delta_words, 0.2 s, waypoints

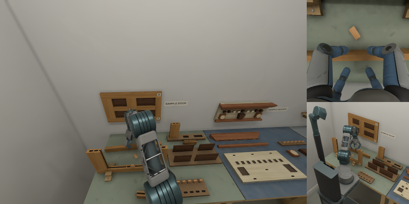R -154 705 529, 0 100 -1, -76 1 64, 69, tips 0 -44 157, 43 0 157, 0 44 158, -44 0 157. Base. Camera 785, 0 52 86, 100 0 0

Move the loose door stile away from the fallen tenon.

R left 7 down 13 away 5 tipaway 0 open 1t500500500i501500500m500500500r500500500 B500500500
